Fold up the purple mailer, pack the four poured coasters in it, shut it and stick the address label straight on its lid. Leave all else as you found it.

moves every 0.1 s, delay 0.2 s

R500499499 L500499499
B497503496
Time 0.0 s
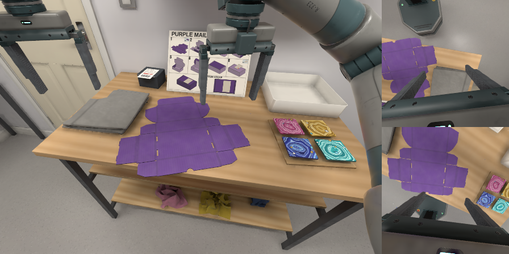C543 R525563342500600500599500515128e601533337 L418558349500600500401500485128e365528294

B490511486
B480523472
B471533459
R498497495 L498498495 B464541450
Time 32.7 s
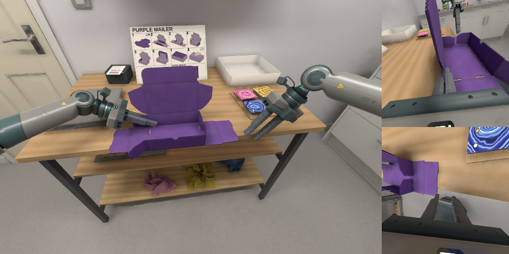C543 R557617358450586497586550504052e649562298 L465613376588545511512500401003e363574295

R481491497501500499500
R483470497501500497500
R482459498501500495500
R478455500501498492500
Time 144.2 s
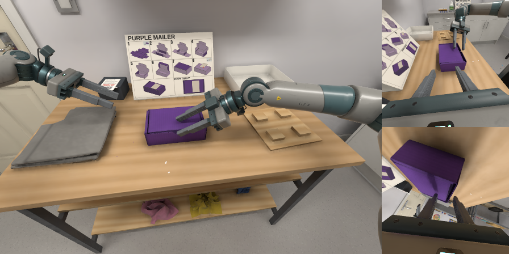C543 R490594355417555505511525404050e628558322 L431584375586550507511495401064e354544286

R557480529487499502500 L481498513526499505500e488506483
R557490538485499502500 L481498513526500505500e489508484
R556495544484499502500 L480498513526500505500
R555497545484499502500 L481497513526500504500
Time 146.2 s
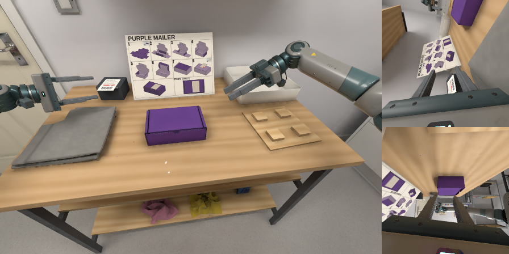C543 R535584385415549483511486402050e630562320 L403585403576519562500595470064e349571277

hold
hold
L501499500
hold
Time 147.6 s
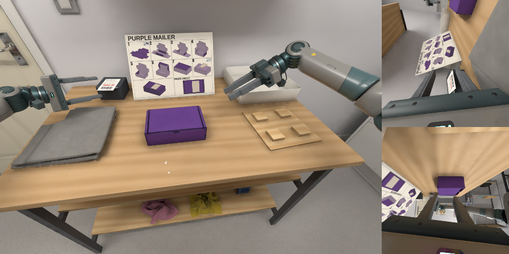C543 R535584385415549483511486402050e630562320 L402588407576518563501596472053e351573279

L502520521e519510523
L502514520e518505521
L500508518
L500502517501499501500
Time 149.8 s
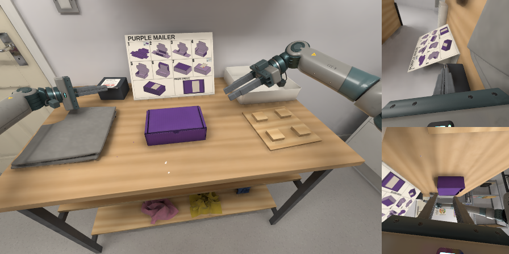C543 R535584385415549483511486402050e630562320 L403595419575518564500596473000e360575291

L500488501
L500479502
L500473503
L500467502
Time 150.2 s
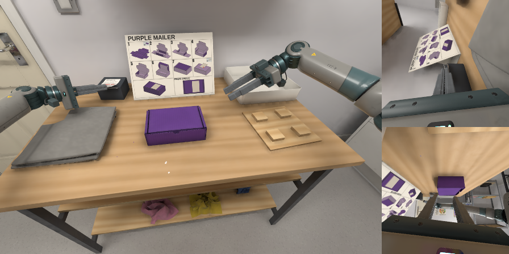C543 R535584385415549483511486402050e630562320 L403593420575518564500596473000e360574292

L501463500
L510462495499499499500
L525466486496499499500
L541474476494499499500e483477483
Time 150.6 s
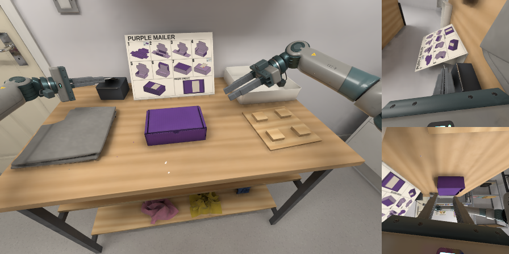C543 R535584385415549483511486402050e630562320 L403583420575518564501596472000e359569291

L554483468492499499500e482475480
L561491463491498499500
L564496460491498499500
L566498459491498499500
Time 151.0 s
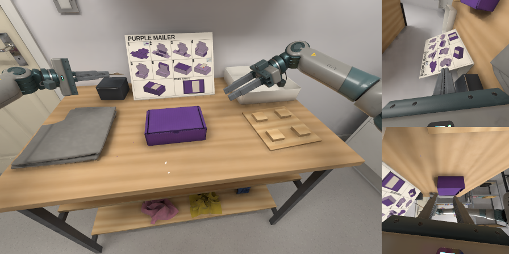C543 R535584385415549483511486402050e630562320 L417577413574522564502594465000e353562285

L566498459491498499500
L567497460491498499500
L567497460490499499500
L567497459490499499500
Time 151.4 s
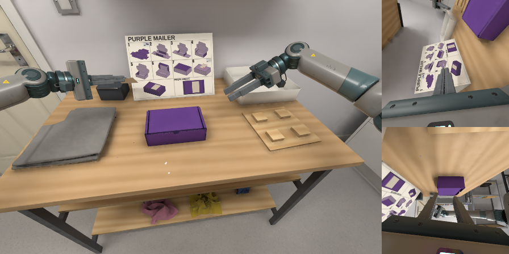C543 R535585385415549483511486402050e630562320 L437577401572527564504590457000e351551282

L566498459490499499500
L566498459490498499500
L565498459490498500500e543421518
L564498459490498500500e551425519
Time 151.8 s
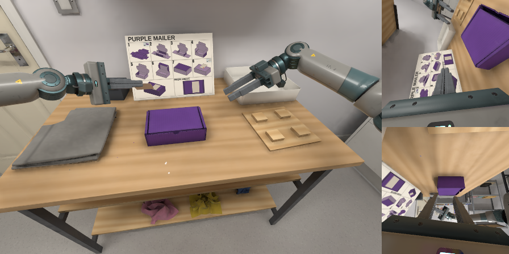C543 R535585385415549483511486402050e630562320 L458576389571533562506585448000e356530285

L563499460490498500500e556431519
L563499460490497500500e560437519
L564498460490497500500e564443518
L553499466491498500500e556456514
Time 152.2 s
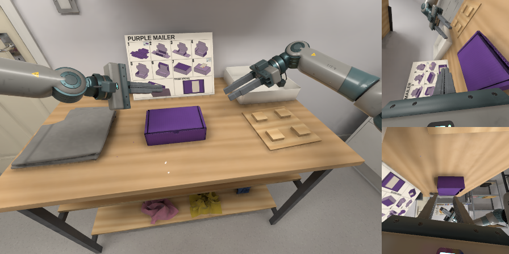C543 R535584385415549483511486402050e630562320 L478575377570538560508579439000e372507290

L534500477e538472509
L516500488e519488505
L505500494e507497503
Le502501502
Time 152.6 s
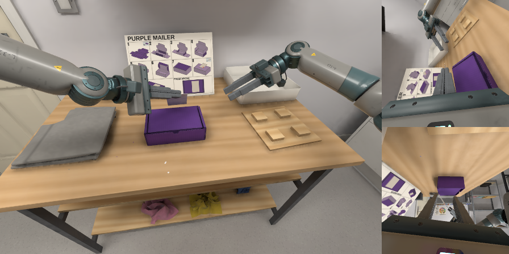C543 R535584385414549483511486402050e629562320 L491575369569543558509574434000e386495293

hold
hold
R500499499500500500460 L500508498500499501500
R496499499501500499460e497496503 L500517496500498502500
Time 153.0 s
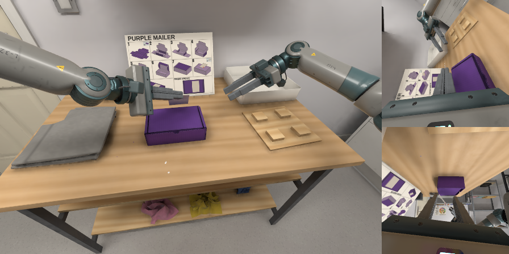C543 R535584385415549483511486402050e630562320 L492575368569543558509574433000e387495293

R477501498504499497466e491494508 L501525492
R456504496508498494500 L502526487
R438506495511498492500 L501527484e502516514
R429507494512498490500 L500527484e497522514
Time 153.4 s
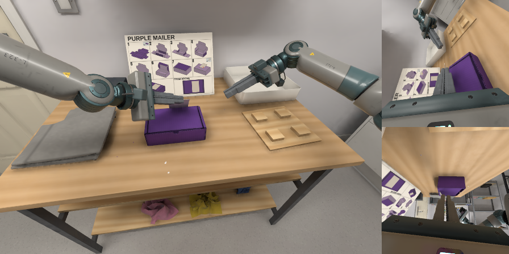C543 R530585385416551484511488401006e628560322 L492581367568544559509574434000e389496296

R429508494512498491500 L501527485e493528515
R431509493511498492500 L501526487e490531514
R436512493508499494500 L501523489e490531513
R441514492 L500520492e491528511
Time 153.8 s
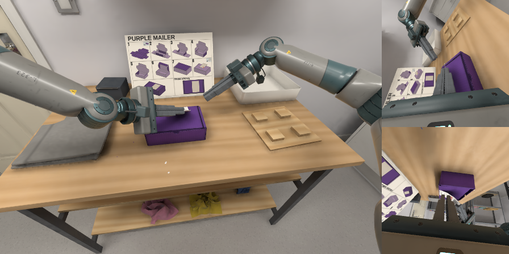C543 R509588383422561489513499401006e619557329 L493589363567544559509574434000e388502300

R447517491503500498500 L500513494e494520508
R453519491 Le497513505
R466522492
R480523495 L500500498
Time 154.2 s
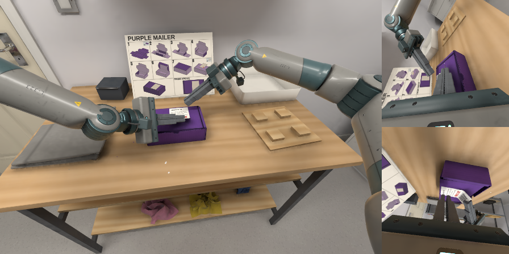C543 R492593381424564491514503401006e610557335 L493595361567544559509574434000e386509303

R491518497
hold
hold
hold
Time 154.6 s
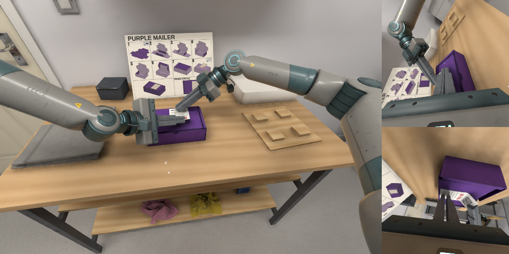C543 R487598380424564492514504401006e607559336 L493595361567544559509574434000e386509303

hold
L500499499500500500514
L500499499500500500512
hold
hold
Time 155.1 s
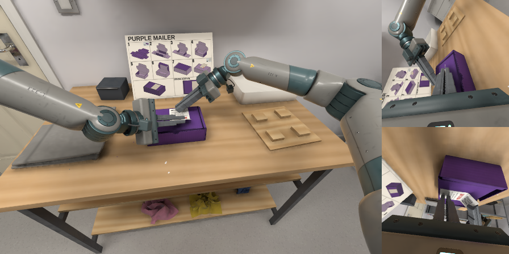C543 R487598381423564492514504401006e607560336 L493595361567544559509574434013e386509303

L500499499
L500496495
L500492489
L492484485498500500500
R501504498500500499500 L480476484495500499500
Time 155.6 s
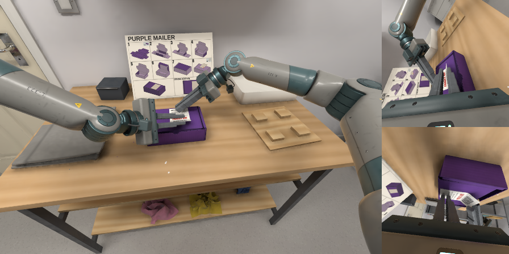C543 R487598381423564492514504401006e607560336 L493594360567544559509574434012e386508303

R501498496 L464472488493500499500
R501492492 L450473491491500499500
R502492480 L439476496492500499500
R504494470 L433480498492500499500
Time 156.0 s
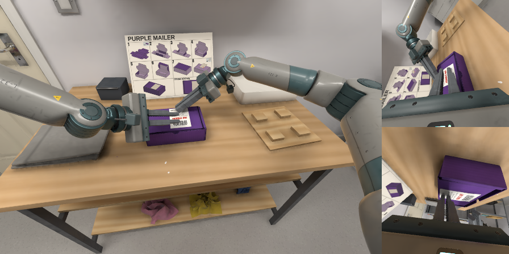C543 R487598380423564491514503401006e607559336 L485587356568547556510570429012e378502292

R505503471 L431482499493500499500
R504510479 L430483500493500499500
R502511490 L429484501493500499500
R501507495 L432485501493500499500
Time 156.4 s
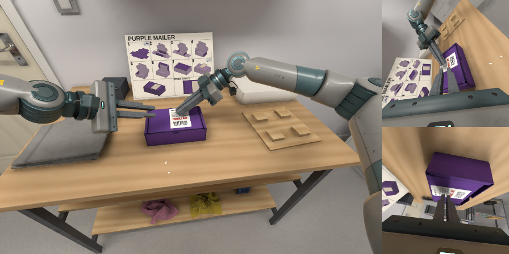C543 R488598372424564492513504401006e612559334 L464581356568551553511564424012e362502274

R500497495 L449489500
R501491492
R503491481e509491495 L488497500498500500500
R505494470
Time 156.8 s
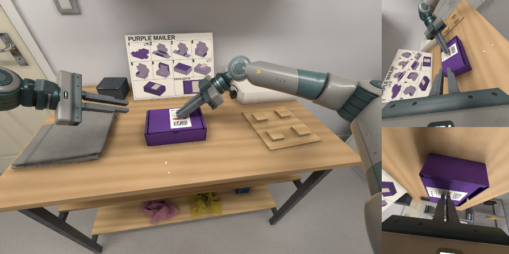C543 R488598371424564492514503401006e613559333 L447578356569553549511559420012e353506262

R506503471
R504511479
R502511489
R501507495
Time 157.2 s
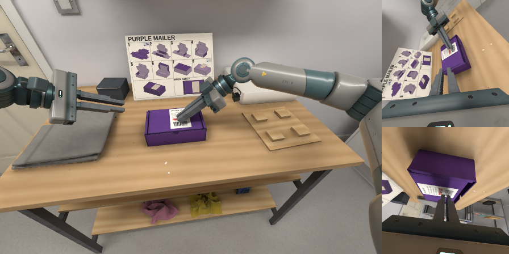C543 R489598363424564492513504401006e617558331 L446578356569553549511559420012e353506261

R501495498
R500487499
R500485499
R500487499
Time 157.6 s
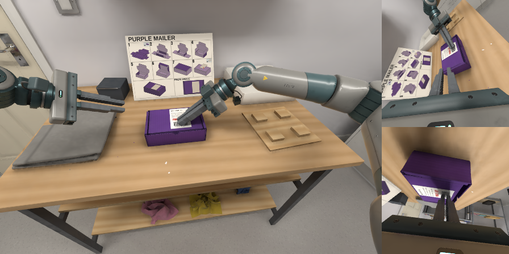C543 R489599362424564492514503401006e617558330 L446578356569554549511559420012e353506261

hold
hold
hold
hold
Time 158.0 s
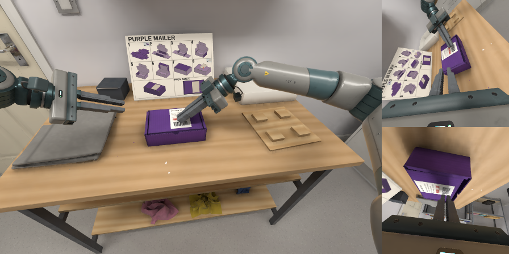C543 R489596362424564492514503401006e617557330 L446578356569554549511559420012e353506261

R516484504500500500540 L501499499500500500540
R533471509500500500540 L501499499500500500540
R552464514500500500540 L501499499500500500540
R563467516500500500540e531491476 L501499499500500500540e501502503
R568472517500500500540e532493475 Le501502502
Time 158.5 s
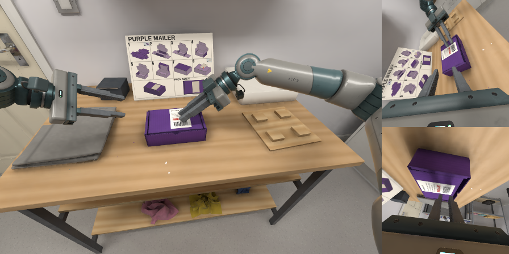C543 R495591364424564492514503401046e622555327 L446578356569554549511559420052e353506261

R570474518500500500517e529493475
R570475518e526496477 L500499499
R567475517e522495479
R550482511
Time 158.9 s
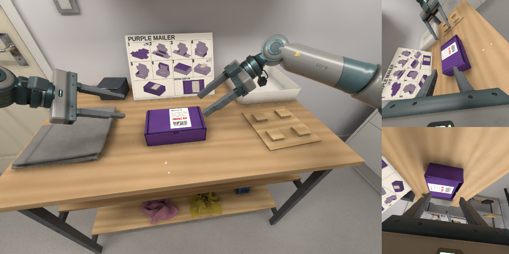C543 R515582369424564492513503401092e631552319 L446577356569554549511558420070e353505261

R529490506
hold
hold
hold
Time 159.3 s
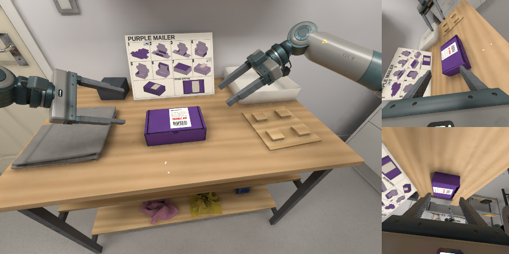C543 R530577373424564492513503401092e635551315 L446577356569554549511558420093e353506261

hold
hold
hold
R500499499
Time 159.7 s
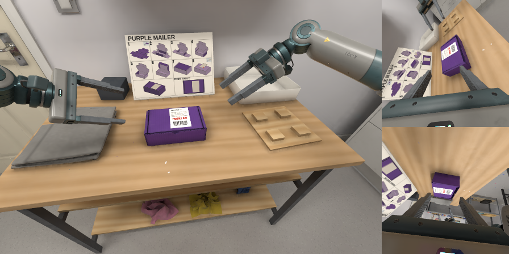C543 R530576373424564492514503401092e635551315 L446577356569554549511558420093e353505261

hold
hold
hold
hold
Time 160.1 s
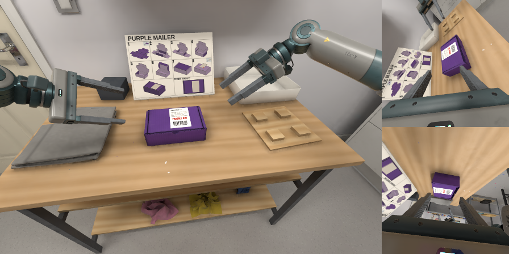C543 R530576373424564492514503401092e635551315 L446577356569554549511558420093e353505261

hold
hold
hold
hold
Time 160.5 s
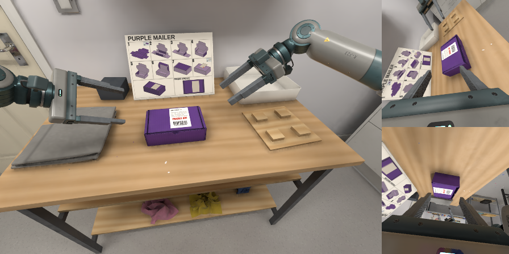C543 R530576373424564492514503401092e635551315 L446577356569554549511558420093e353505261

done
